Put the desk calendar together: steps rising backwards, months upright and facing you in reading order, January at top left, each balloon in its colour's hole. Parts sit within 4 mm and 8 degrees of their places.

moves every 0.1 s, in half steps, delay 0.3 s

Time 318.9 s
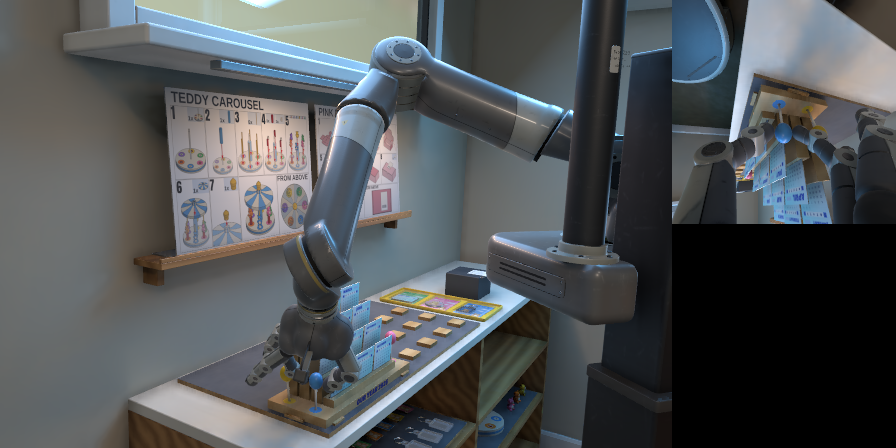C509 R493600476498584554404484521027t500473676i530600675m500523677r470595676e526472501

Rt500499500i500509492r500511492
Ri500505496r500508494
Ri500504496
Rr500504497
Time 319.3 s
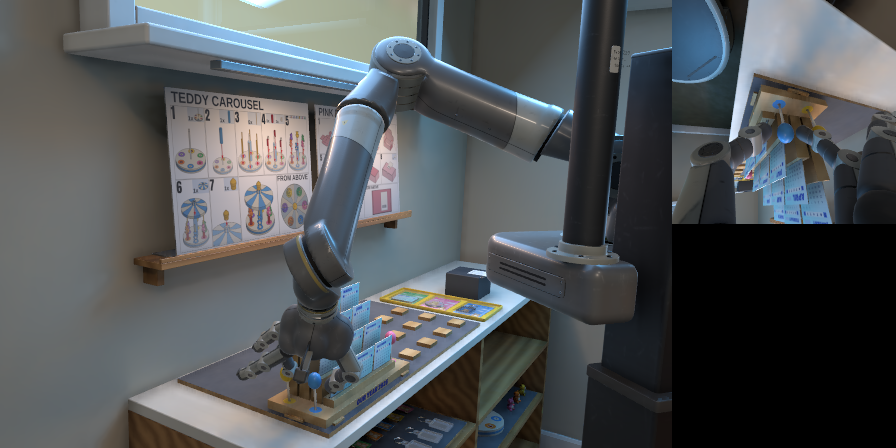C509 R493600476498584554404484521033t500471676i530619662m500527677r470617663e526472501

hold
hold
R501488493
R501472482
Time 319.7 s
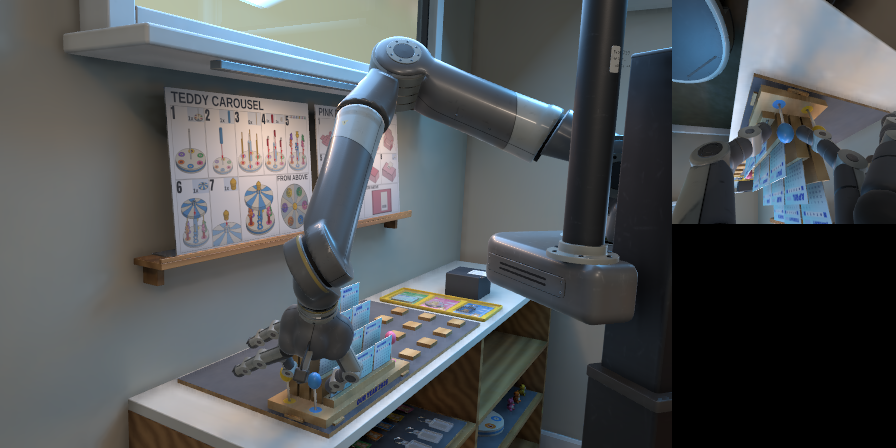C509 R493600476498584554404484521033t500471676i530624658m500527677r470624657e526472501

R507456471
R513446464t500495500m500505500e514464481
R525442458t500487500m500514500e517460479
R535442456e520456476
